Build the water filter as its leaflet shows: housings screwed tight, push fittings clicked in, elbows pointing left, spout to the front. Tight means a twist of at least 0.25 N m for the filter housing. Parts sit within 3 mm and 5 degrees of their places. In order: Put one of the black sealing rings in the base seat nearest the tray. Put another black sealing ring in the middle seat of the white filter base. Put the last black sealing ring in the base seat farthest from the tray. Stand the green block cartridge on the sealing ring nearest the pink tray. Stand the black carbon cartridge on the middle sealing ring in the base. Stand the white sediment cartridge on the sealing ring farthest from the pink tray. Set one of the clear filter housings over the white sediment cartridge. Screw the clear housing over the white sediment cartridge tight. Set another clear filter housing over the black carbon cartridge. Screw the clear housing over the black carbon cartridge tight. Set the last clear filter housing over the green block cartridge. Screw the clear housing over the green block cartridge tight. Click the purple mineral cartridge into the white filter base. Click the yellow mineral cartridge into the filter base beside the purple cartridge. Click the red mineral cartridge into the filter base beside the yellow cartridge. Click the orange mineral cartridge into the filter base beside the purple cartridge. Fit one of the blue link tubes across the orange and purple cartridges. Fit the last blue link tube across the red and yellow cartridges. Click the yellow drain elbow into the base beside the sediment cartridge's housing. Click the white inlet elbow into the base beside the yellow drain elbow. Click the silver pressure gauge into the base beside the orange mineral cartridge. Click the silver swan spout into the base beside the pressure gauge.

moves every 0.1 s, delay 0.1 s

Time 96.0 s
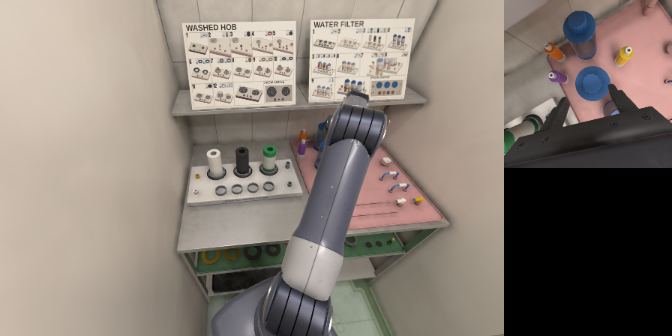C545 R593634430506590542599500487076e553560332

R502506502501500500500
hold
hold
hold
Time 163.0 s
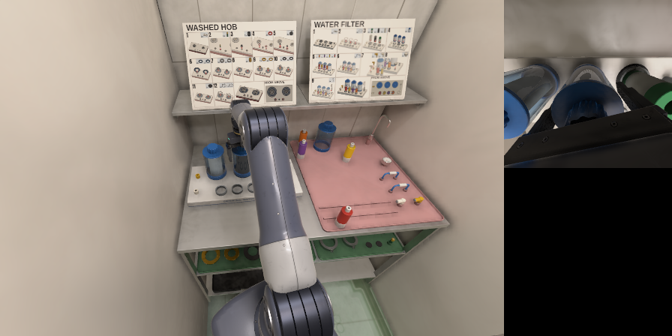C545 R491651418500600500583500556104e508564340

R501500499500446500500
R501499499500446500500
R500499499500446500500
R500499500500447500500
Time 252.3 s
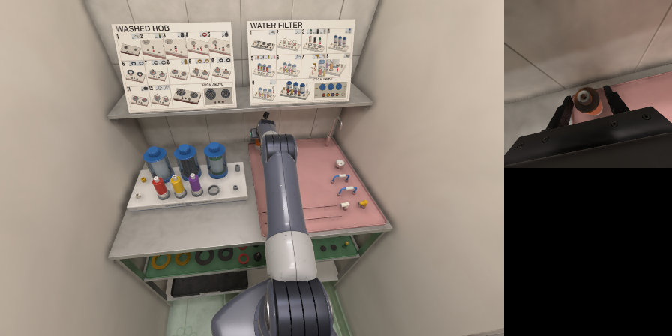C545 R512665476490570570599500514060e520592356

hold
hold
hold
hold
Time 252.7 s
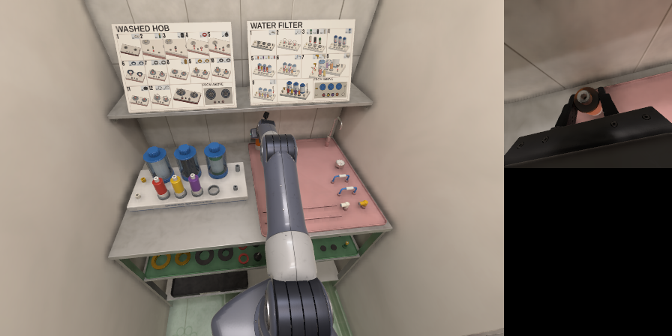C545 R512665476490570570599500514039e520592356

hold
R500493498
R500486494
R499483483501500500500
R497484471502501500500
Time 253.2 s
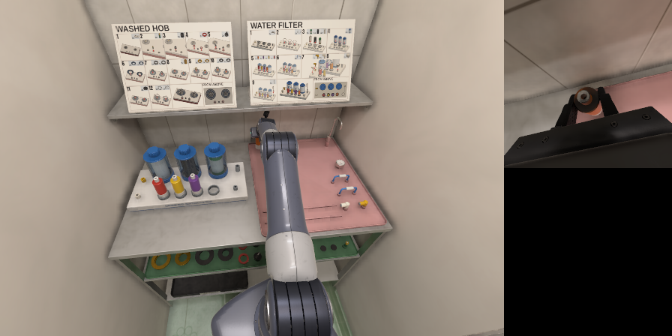C545 R512662474490570571599500514039e520590355

R495483459500501500500
R493482451
R492482448497501499500
R490484448496501499500
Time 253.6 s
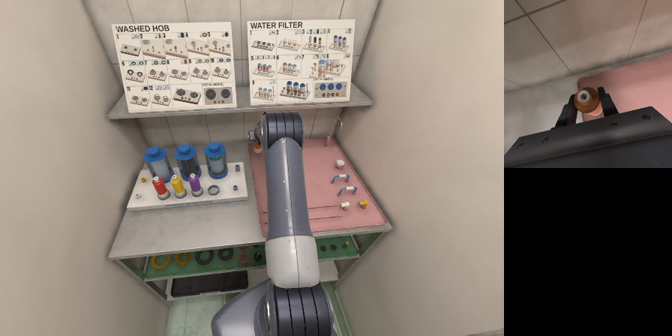C545 R509655455491570571599500513039e519570345

R488485448495500500500
R488486448495500500500
R486486448496500499500
R484487448496500499500
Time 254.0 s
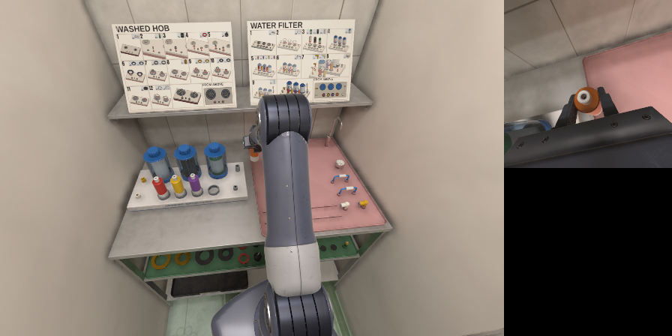C545 R503648430492575566599500512039e515549328

R480488451496500500500
R475489453497500500500
R469491456
R464493460500500500500
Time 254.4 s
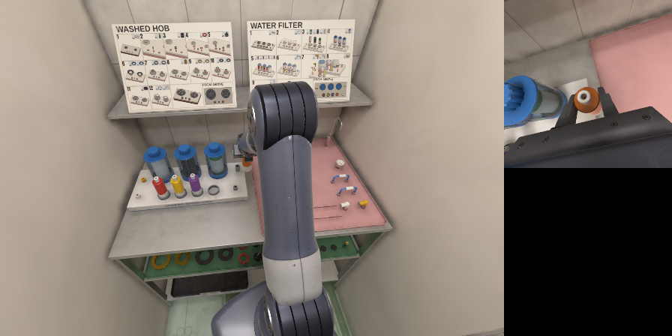C545 R494644412492577563599500512039e513541317

R459494464502500500500
R456495469504500500500
R454499473505499501500
R455502478505499502500
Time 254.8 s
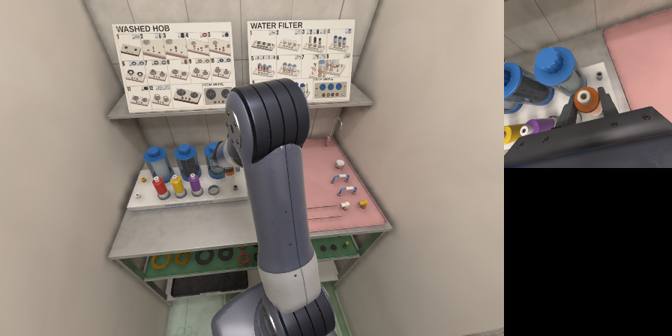C545 R475642397492575566599499512039e506537307

R462509484504499502500
R472516489503499501500
R485517494502500500500
R494513498
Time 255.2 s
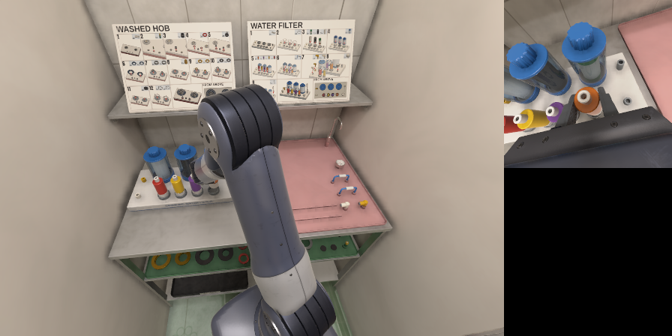C545 R460647390490571570599500514039e497539306

R499507499
hold
hold
hold
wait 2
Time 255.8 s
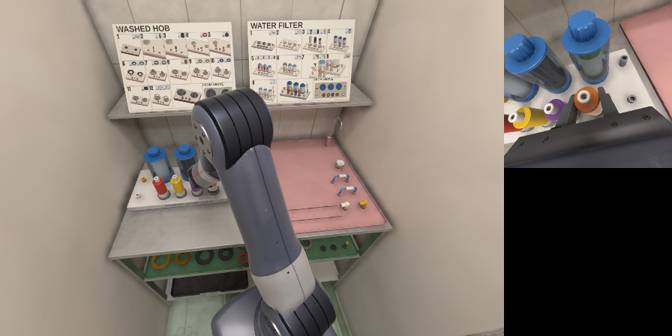C545 R459650390491571570599500513039e494541308

hold
R502499500
hold
R502499500
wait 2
R501504500
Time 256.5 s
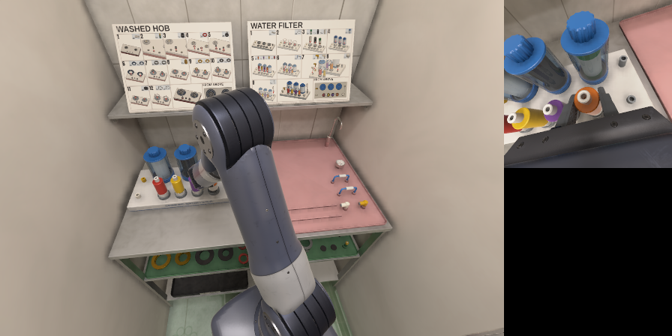C545 R460650390491571570599500513039e495541308

R500509500
R500510500500500501500
R501509499
R501509499
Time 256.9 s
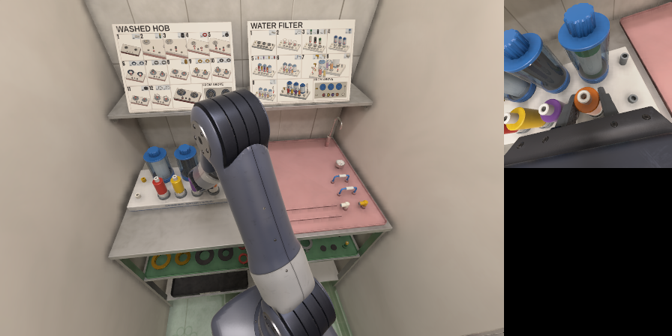C545 R460654391490571570599500513039e493543311

R501508499
R501507499
R501507499
R501507499
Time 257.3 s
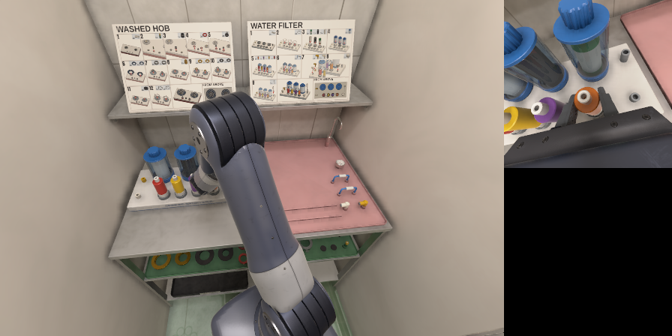C545 R460656391490570570599501513039e492544312

hold
R501502499
R501498499
hold
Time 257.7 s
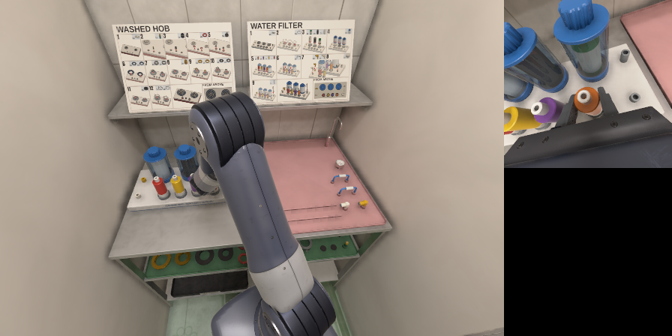C545 R460656391490570571599501513039e492544312

R501497499500499500500
hold
hold
R501497499500500500517
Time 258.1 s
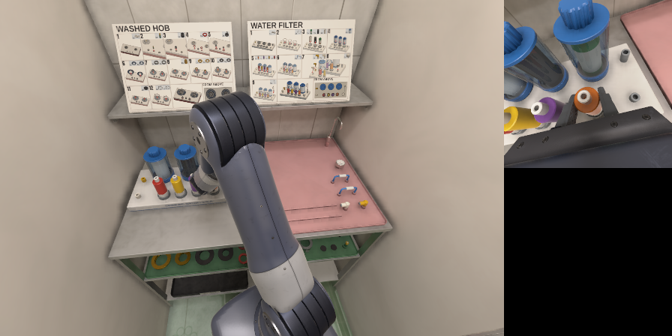C545 R460656391490570570599501513039e492544312

hold
hold
hold
hold
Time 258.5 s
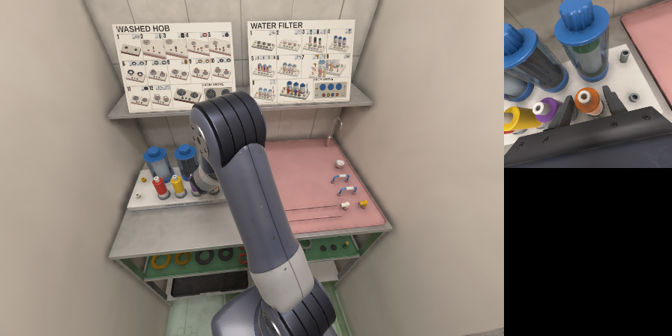C545 R460656391490570570599501513056e492544312

hold
R501495494
R502489489
R503485486
R504486485
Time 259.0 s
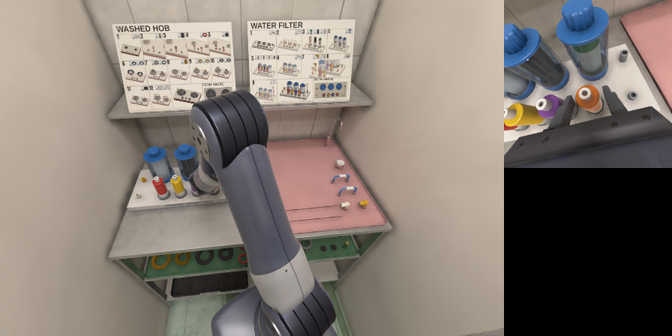C545 R460653388490570570599500514056e493542309

R503484484
R504482483
R509481481499500500500
R517481481498500500500
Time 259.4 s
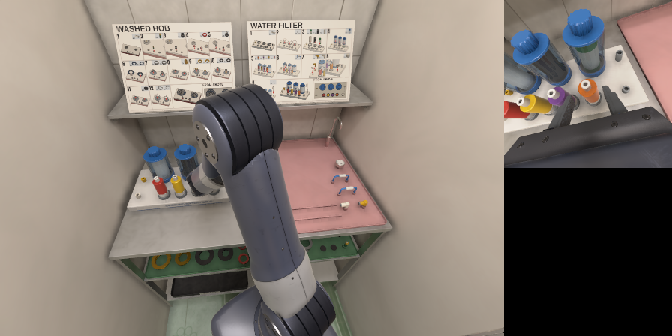C545 R462645380490571570599501514056e500535298

R530487487495500499500
R543495494493500499500
R548501500492501499500
R548503502492501499500
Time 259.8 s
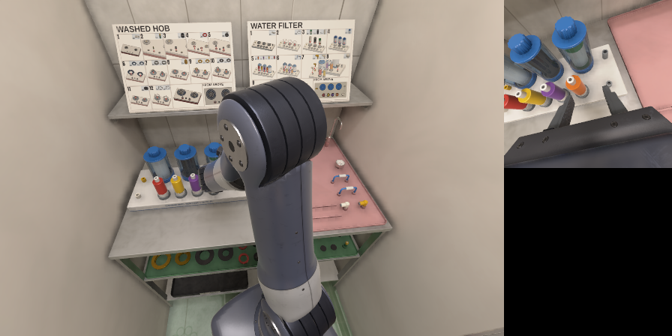C545 R473641376490575566599501514056e508532293

R545504503493500498500
R544504504493500498500
R543504504493500499500
R546504504493500499500
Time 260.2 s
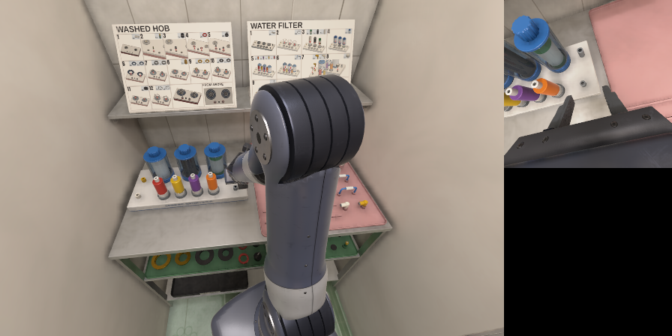C545 R496643377493583556599500512056e517530292

R550505505492500498500
R552506505492500498500
R552507506492500499500
R552507506492500499500
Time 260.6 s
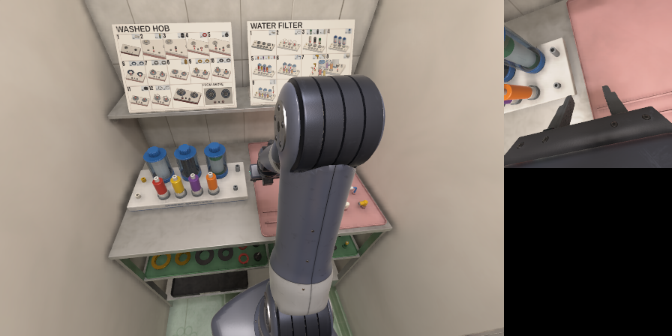C545 R515645379494588547599500512056e522531295

R553506506492500498500
R554506506492501498500
R552507505492501498500
R553507505492500498500
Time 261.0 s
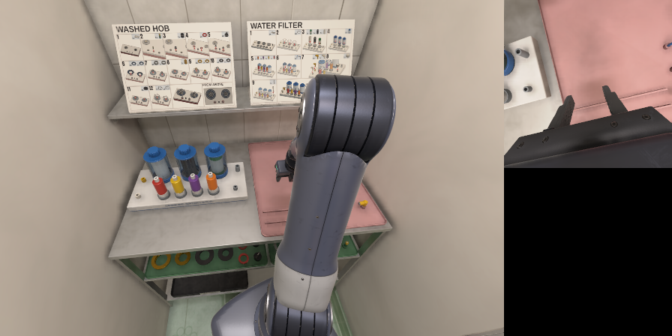C545 R538648382495593537599500512056e529534302

R553506506493500498500
R553507506493501498500
R552507506492501499500
R552507506492501499500
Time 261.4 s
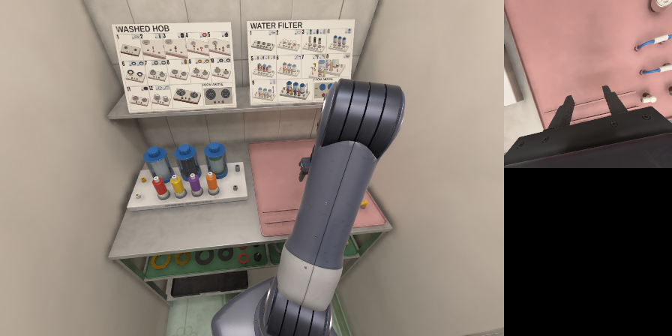C545 R562651384497597526599500511056e539539310

R552507506492501498500
R552508505492500498500
R551509505493500498500
R550511505493501499500
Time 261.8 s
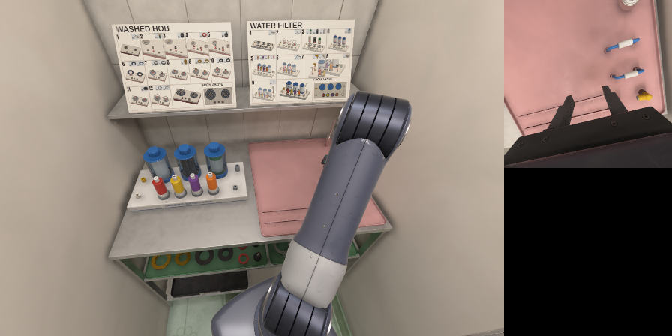C545 R588655387499599512599500511056e554551321

R547513505493501499500
R538517504494500499500
R527518503496500499500
R515516502498500499500
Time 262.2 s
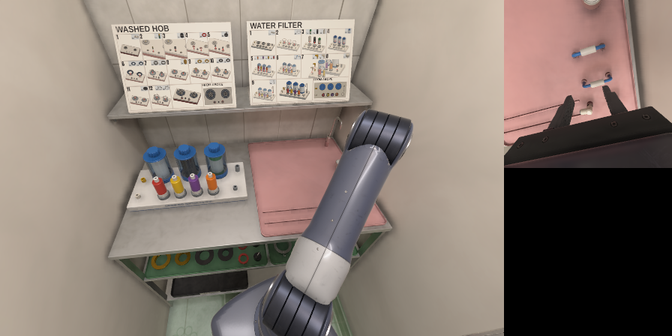C545 R605660389499600503599500510056e563561327

R506513500
hold
hold
R499499500
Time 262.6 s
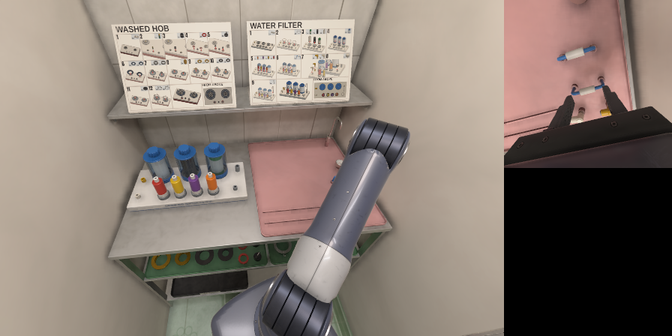C545 R609666389500600501599500510056e566566329

hold
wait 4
R498499499
hold
hold
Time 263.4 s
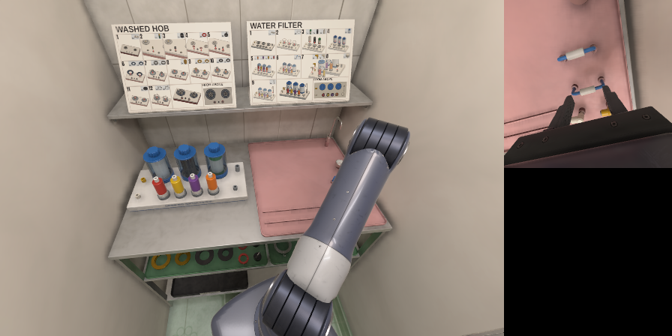C545 R609666389500600501599500510056e566566329

R500499499500500500540
hold
hold
R499499500
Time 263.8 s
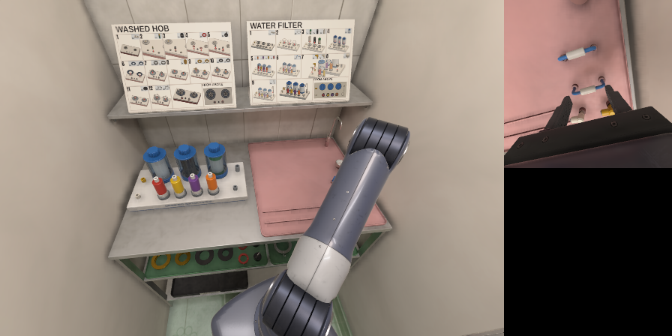C545 R609666389500600501599500510069e566566329

hold
hold
hold
R500504499
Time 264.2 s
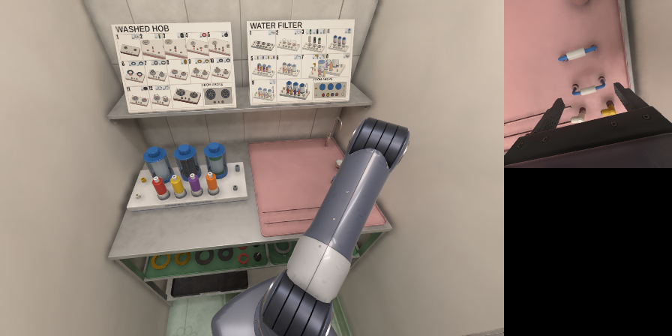C545 R609666389500600501599500510096e566566329

R500512499
R500518499
R499521499
R499519499
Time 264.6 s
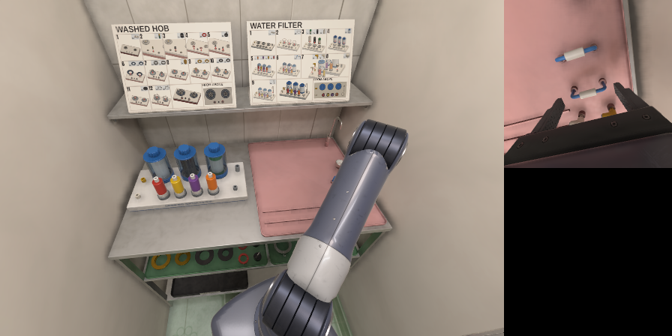C545 R609672389500600501599500510096e567569331

R499513499
R500507500
hold
hold
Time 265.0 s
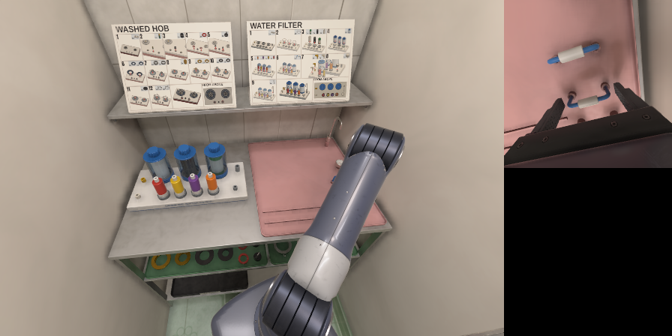C545 R609677389500600501599500510096e568571332

R499499499500500499471
hold
R499499499500500500500
hold
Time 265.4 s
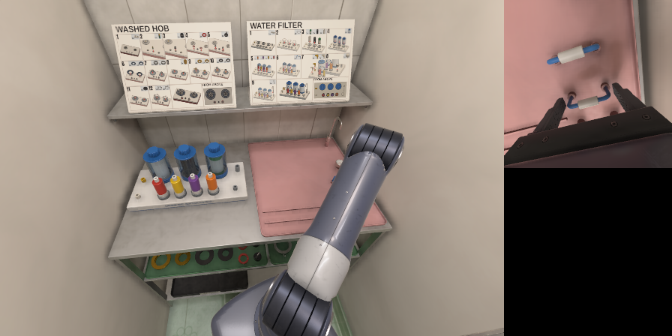C545 R609677389501600501599499510082e568571332

hold
hold
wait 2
R500488499
R498476499
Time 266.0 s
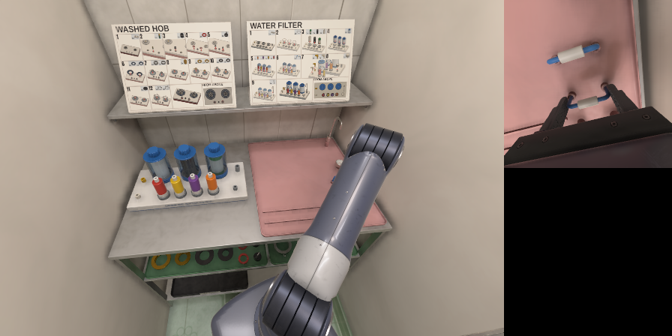C545 R609677389501600501599499510076e568571332

R487469499
R474469499
R460472499
R451478498
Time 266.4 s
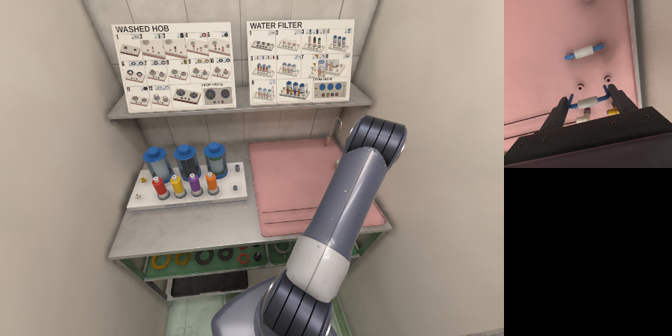C545 R601664389501600501599499510076e559560328

R447481498
R447483498
R447485498
R446485499
